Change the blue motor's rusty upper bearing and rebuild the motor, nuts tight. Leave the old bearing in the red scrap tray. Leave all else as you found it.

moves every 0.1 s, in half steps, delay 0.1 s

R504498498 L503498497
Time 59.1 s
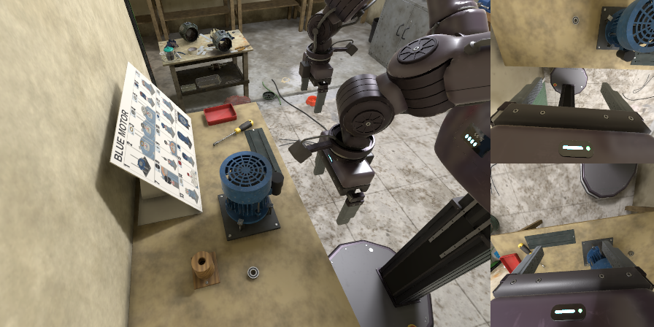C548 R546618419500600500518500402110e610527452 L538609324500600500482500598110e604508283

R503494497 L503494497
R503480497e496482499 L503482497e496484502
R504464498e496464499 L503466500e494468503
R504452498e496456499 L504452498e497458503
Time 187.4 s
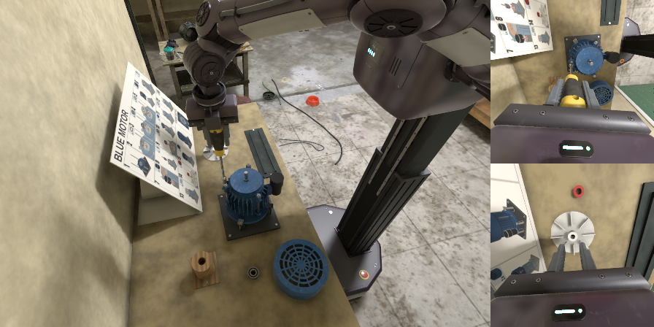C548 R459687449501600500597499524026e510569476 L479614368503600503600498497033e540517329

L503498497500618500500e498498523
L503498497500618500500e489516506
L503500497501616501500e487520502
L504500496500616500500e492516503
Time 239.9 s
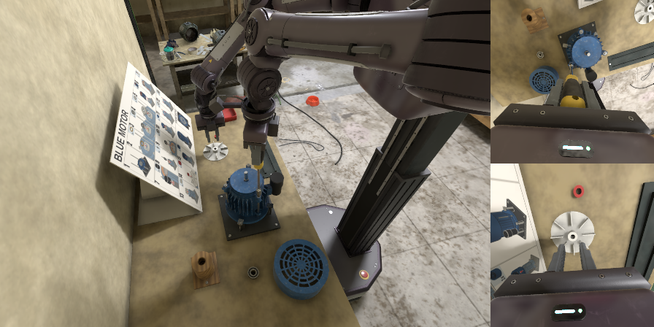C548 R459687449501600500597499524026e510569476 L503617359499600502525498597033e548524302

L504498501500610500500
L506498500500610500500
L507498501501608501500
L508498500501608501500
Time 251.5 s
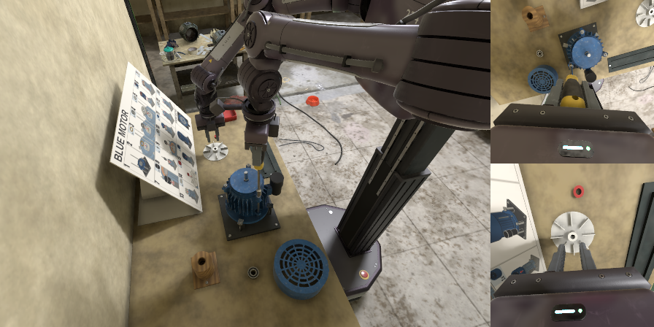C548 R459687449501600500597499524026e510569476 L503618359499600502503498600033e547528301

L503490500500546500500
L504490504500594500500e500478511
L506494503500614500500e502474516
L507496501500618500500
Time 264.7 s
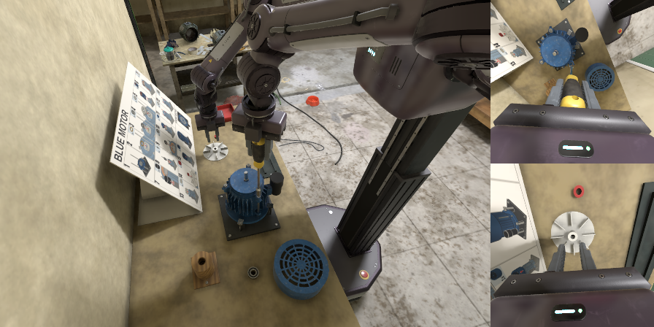C548 R459687449501600500597499524026e510569476 L504617359502600500588498452033e549516307

L504498496501616501500e508470527
L504498496500618500500
L504498496500618500500
L503498494500610500500e502490513
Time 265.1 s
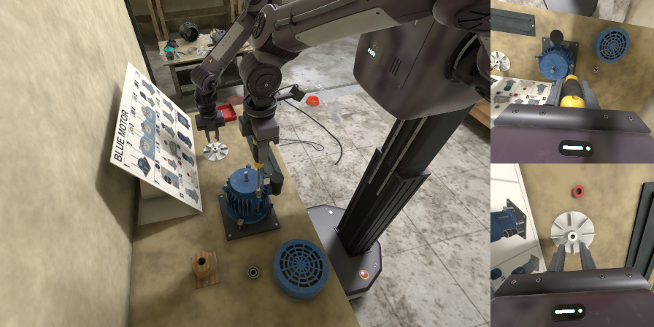C548 R459687449501600500597499524026e510569476 L505617359502600499518498402033e551510312

L503506494500568500500
L503510497501524501500
L503508497
L503502497500500500500
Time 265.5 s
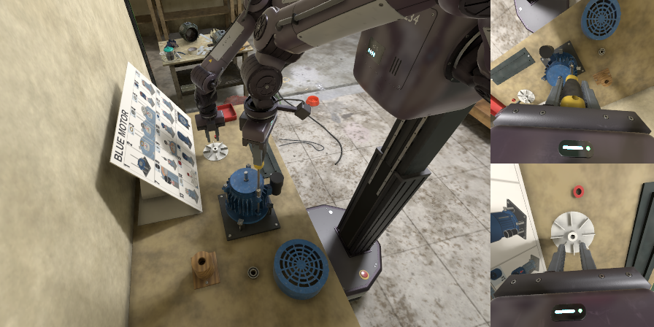C548 R459687449501600500597499524026e510569476 L505618358501600498466499406033e551509313

hold
L504502498
L504502498500490500500
L504502498500450500500
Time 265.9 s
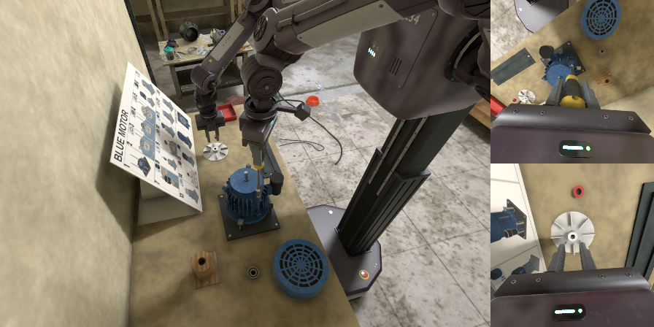C548 R459687449501600500597499524026e510569476 L505618358501600498465499406033e551509313

L504502501500406500500
L504502501500384500500
L501502501501380501500
L501502501501380501500e488534481
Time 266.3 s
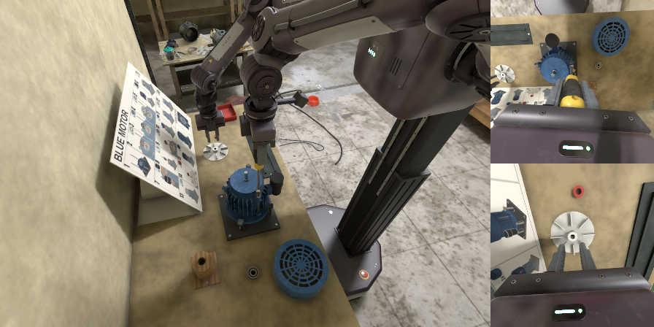C548 R459687449501600500597499524026e510569476 L505618359501600498511498401033e550513310

L500502503501380501500
L500502503500380500500e490532485
L500502500501380501500
L500502500501380501500e494528486
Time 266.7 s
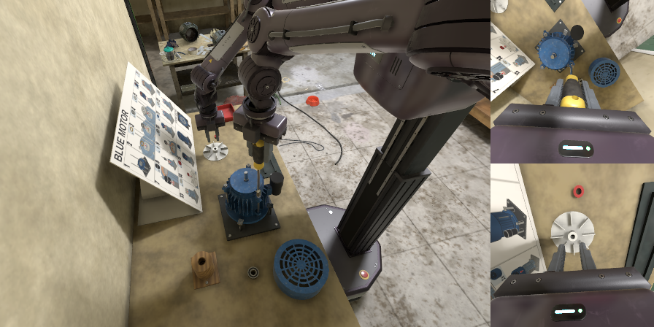C548 R459687449501600500597499524026e510569476 L504618359502600500590498457033e548520306

L499502499503380500500
L500502497503380500500e494528489
L500502497501380501500e498510496
L500502497501380501500
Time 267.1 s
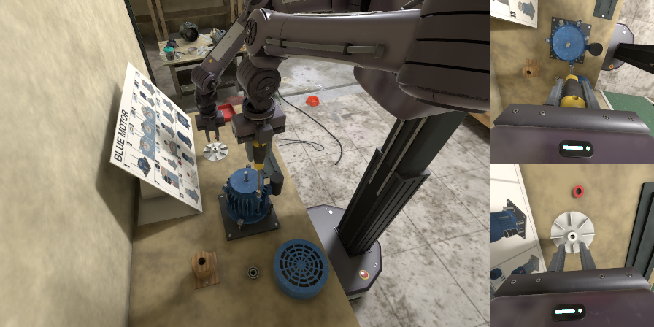C548 R459687449501600500597499524026e510569476 L504618359501600501590499543033e547525303

L500502497500380500500e499504499
L501502496501380501500e499500501
L501502496501388501500
L503502497501430501500
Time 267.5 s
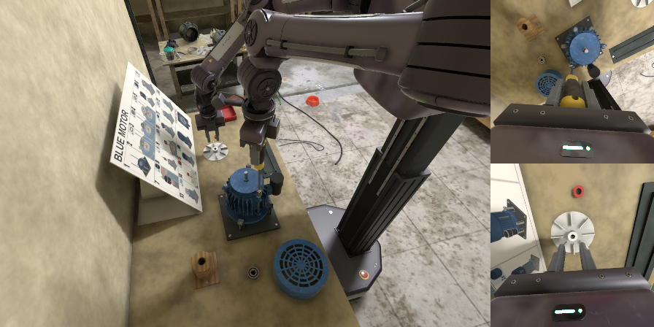C548 R459687449501600500597499524026e510569476 L503618359499600501522499597033e547525302

L503502497501474501500
hold
hold
L501494499
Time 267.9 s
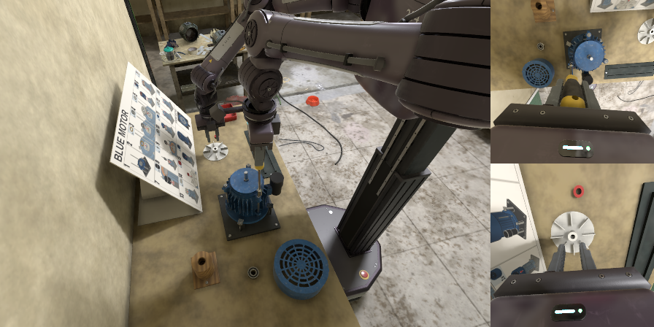C548 R459687449501600500597499524026e510569476 L503618358499600501491499600033e547527301

L501488499501508501500
L501486501500548500500e502482510
L500488503500592500500e499474521
L495492506500610500500e498476523
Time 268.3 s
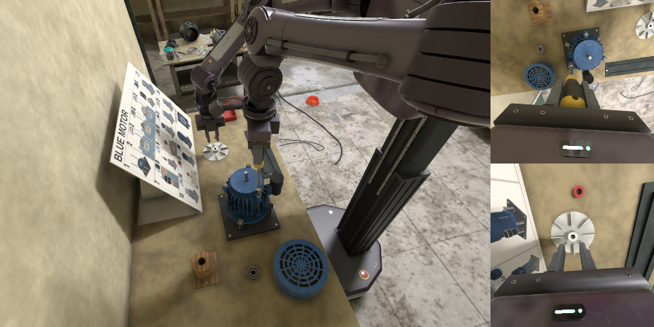C548 R459687449501600500597499524026e510569476 L503616359499600502507498600033e548525301

L492496509500612500500e494480527
L489498509500614500500e491478533
L485498508500614500500e491478536
L482498508501614501500e491478538
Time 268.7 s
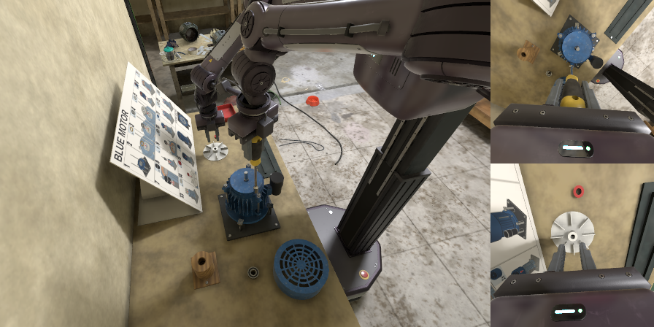C548 R459687449500600500597499524026e510569476 L501616361501600502580498561033e547520307

L480498509501614501500e491478544
L479498510500614503500e490480548
L478498509499614501500e491480550
L476496508500614500500e493480554
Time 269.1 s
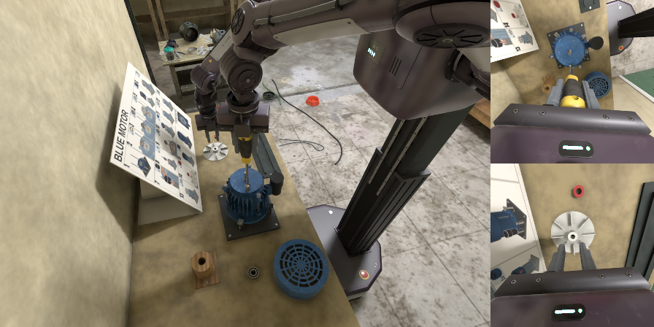C548 R459687449501600500597499524026e510569476 L496616363502600501599498490033e546515315

L476498508500614500500e496482554
L475498506501614501500
L475498506501614501500e490498540
L476498505501614501500e485512527
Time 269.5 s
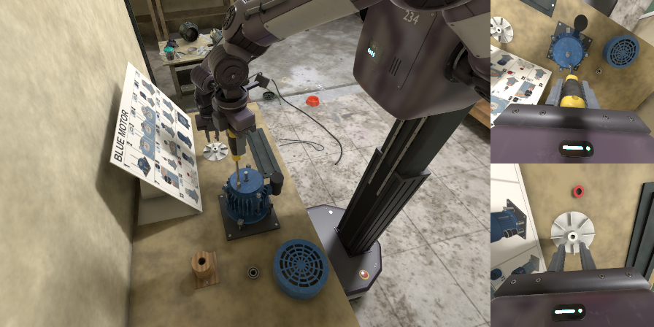C548 R459687449501600500597499524026e510569476 L490616365502600499556498417033e546510326

L477498503500614500500e482520519
L477498503500612500500e482524513
L479498505501614501500e485520513
L483500503501614501500e486520509
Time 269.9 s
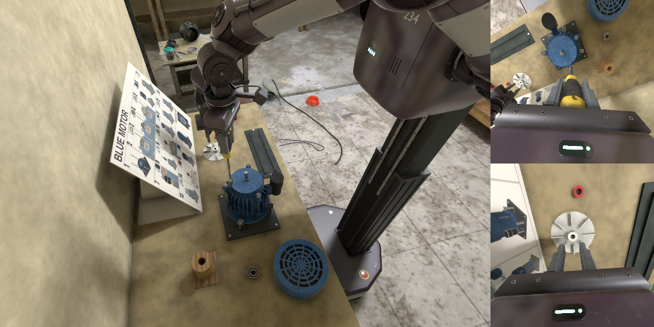C548 R459687449501600500597499524026e510569476 L484615366501600498474498404033e543512330

L487498502500614500500e487520505
L492498500500614500500e490518505
L493498499500614500500e493512504
L496496499501614501500e494508503
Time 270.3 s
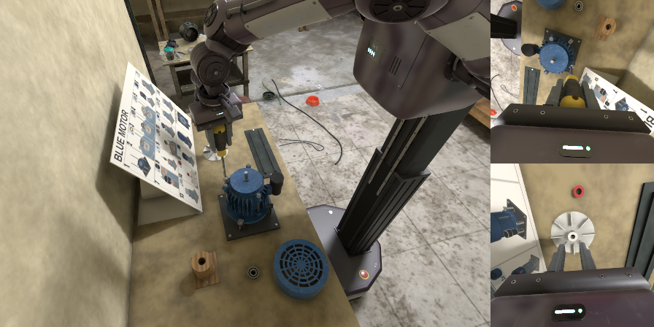C548 R459687449501600500597499524026e510569476 L480616367500600498410499457033e541515330

L499498499501614501500e497502506
L501502499500614500500
L500504500500606500500
L503510500500566500500
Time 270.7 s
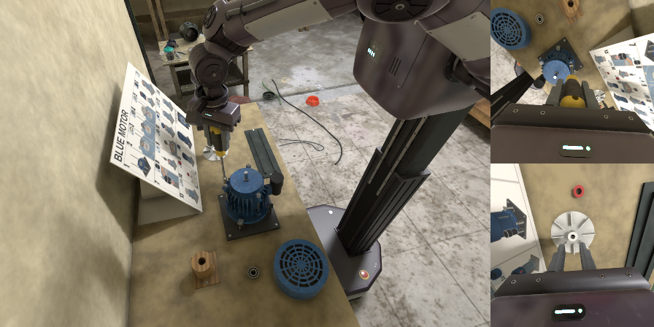C548 R459687449501600500597499524026e510569476 L478616367498600500414498551033e542514331

L503514500500524500500
L504512498
L503508497
hold
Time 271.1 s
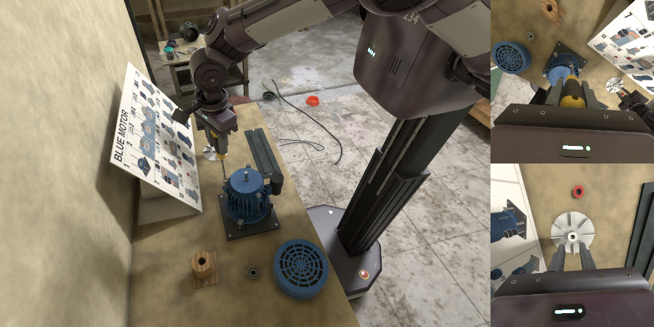C548 R459687449501600500597499524026e510569476 L478619368498600500433499574033e542514333

hold
L506502497499450501500
L506502497499400501500
L508502497500382500500
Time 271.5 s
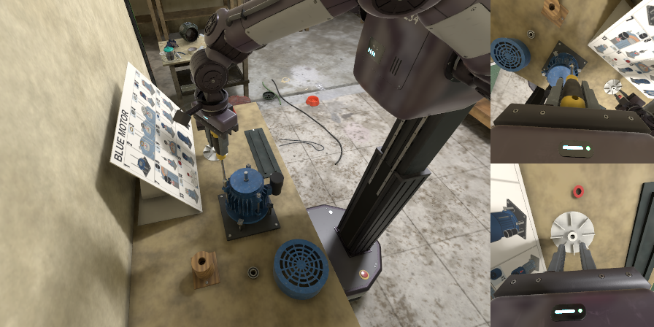C548 R459687449500600500597499524026e510569476 L478619368498600500423499564033e541515332

L508502497503382500500
L510502498501382501500
L510502498500382500500
L507502498500382500500
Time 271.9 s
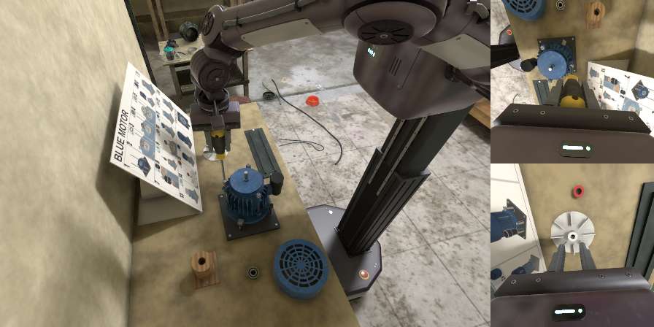C548 R459687449501600500597499524026e510569476 L479619367498600498402498480033e539521327

L506502500500382500500
L504502501501382501500e487532499
L503502503501382501500e492518506
L504502504501382501500e495506511
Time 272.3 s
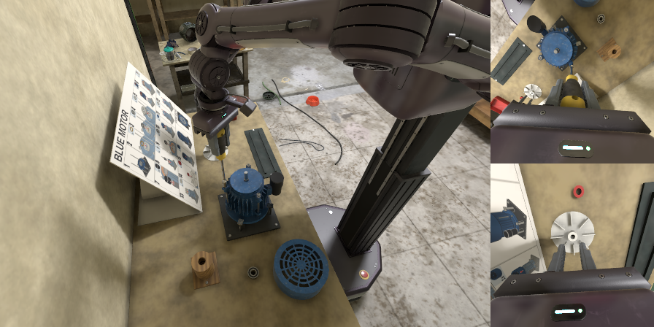C548 R459687449501600500597499524026e510569476 L480619368501600497455498411033e537528325

L503502506500384500500e496504513
L503502506500384500500e496506510
L503502503500382500500e496510504
L503502503501382501500e497508500
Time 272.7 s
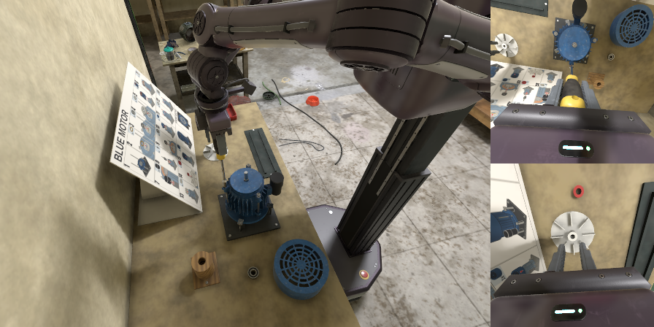C548 R459687449500600500597499524026e510569476 L480619369503600499541498409033e536528327

L501500501501382501500e497508500
L503500500501382501500e496508502
L501500499500382500500e497508500
L500500497500382500500e499506501
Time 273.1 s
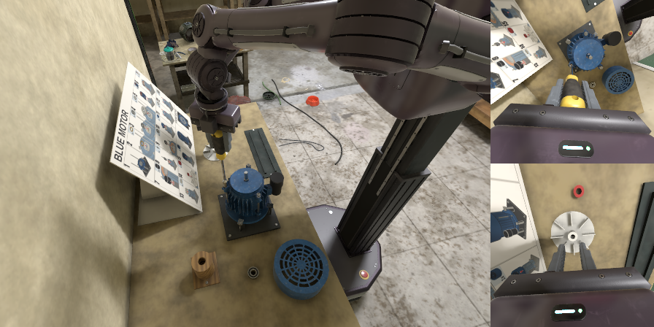C548 R459687449501600500597499524026e510569476 L479619369502600501597499475033e536529325

L501498496500382500500e497508500
L501498493500382500500e497506500
L501498493501382499500e497508500
L501498493501382499500e497504506
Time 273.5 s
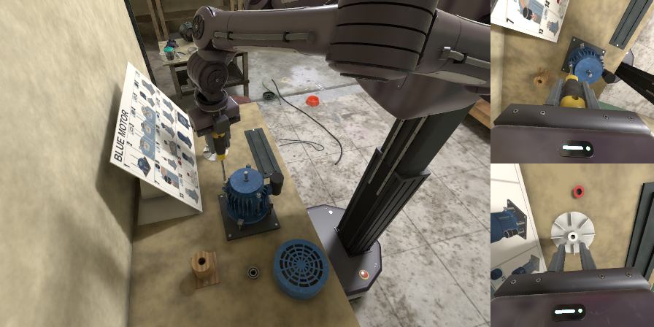C548 R459687449501600500597499524026e510569476 L478619369500600502580499560033e536530323

L501498493499382499500e497500511
L503498494499384499500
L503498494499392499500e494520500
L503498494500432500500
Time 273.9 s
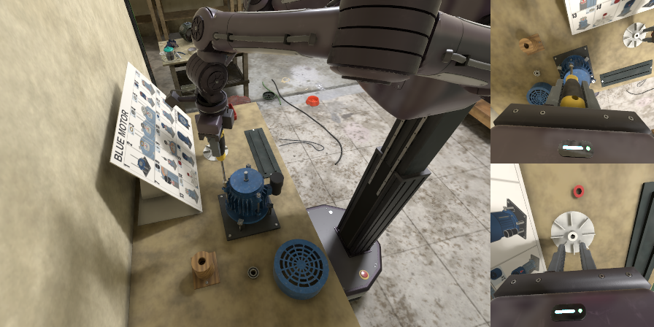C548 R459687449501600500597499524026e510569476 L478619368499600502504498600033e536531322

L504498496500476500500
hold
hold
hold
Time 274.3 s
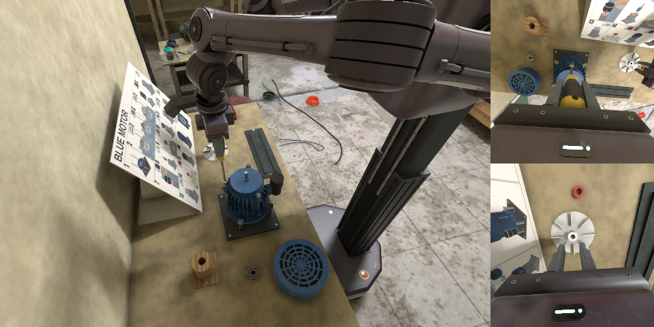C548 R459687449501600500597499524026e510569476 L478619368499600501474498597033e536532322

hold
L504492498
L503488500499508501500
L503488500499548501500
L504490501500594500500
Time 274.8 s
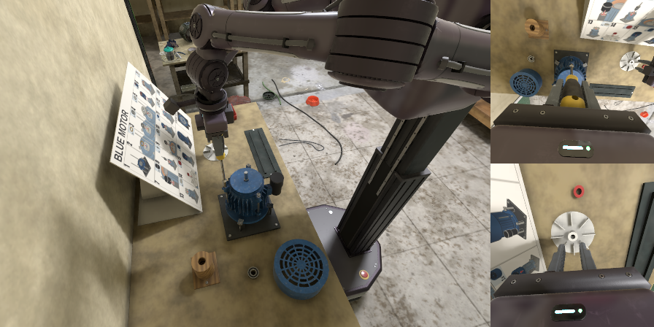C548 R459687449501600500597499524026e510569476 L477618368498600501481499598033e536531322

L504494501500614500500e503474523
L504496504500616500500
L506498503500616500500
L507498501500618500500e505474527
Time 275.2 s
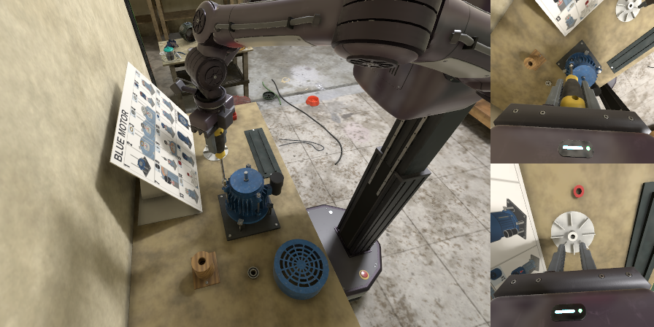C548 R459687449501600500597499524026e510569476 L478617369500600502561499579033e537526325

L508498500500618500500
L508496500500616500500
L508498500500618500500e508472532
L507498498500618500500e506480525
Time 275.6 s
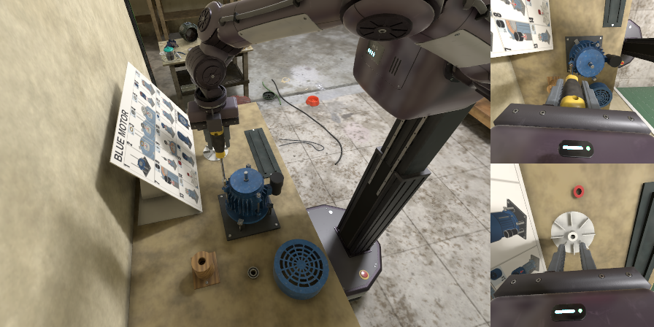C548 R459687449501600500597499524026e510569476 L479617369502600501600498502033e539520329

L507498496501616501500e500496514
L508500494500616500500e497506506
L507498496500618500500e497506506
L506496497500618500500e496506504
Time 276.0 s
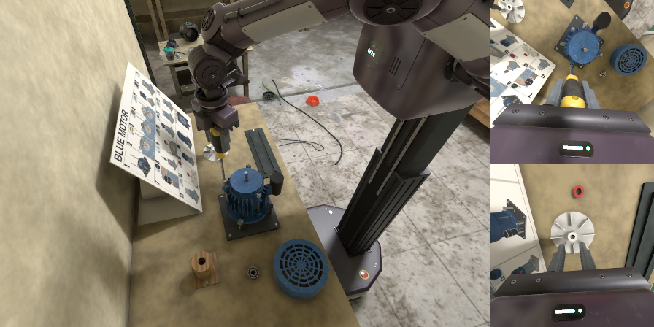C548 R459687449501600500597499524026e510569476 L479618369502600500564498423033e540516332

L505498494500618500500e496506504
L505498494500618500500e496506502
L503498494500618500500e496506502
L503498494500616500500e497504503
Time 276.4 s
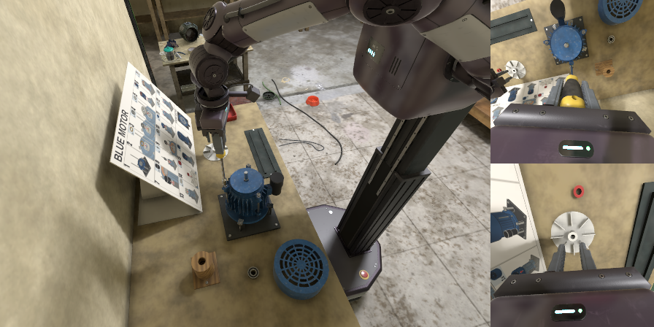C548 R459687449501600500597499524026e510569476 L480617368501600498480498402033e540516332

L503498494501616499500e499504504
L501498496501618499500e500500506
L500498497500618500500e499500507
L500498497500618500500e499502504
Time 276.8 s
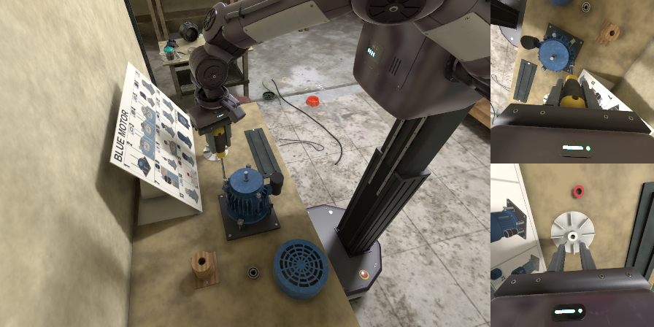C548 R459687449501600500597499524026e510569476 L479617368500600498411499454033e541516332

L500498497500618500500e497504503
L499498499501618501500
L500498500500618500500
L501498499500608500500
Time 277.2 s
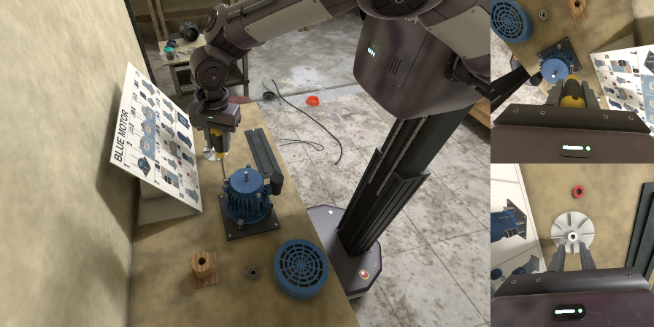C548 R459687449501600500597499524026e510569476 L478618368498600499405499530033e542514332

L503504500500568500500
L503510500
L501508499
L503502497500500500500
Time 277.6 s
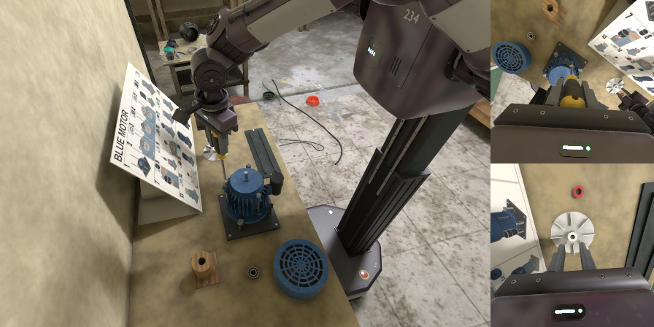C548 R459687449500600500597499524026e510569476 L478619368499600500433499574033e543512336

hold
hold
L504502496501450501500e487524485
L506502497501400501500e479544467
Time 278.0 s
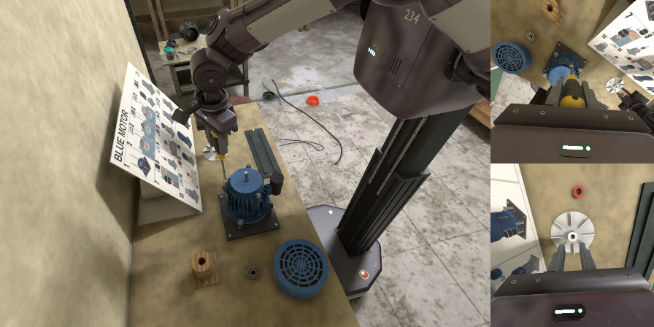C548 R459687449501600500597499524026e510569476 L478619368499600500433499574033e543512336

L507502496500382500500
L507502496500380500500
L508502497500380500500
L508502500501382501500
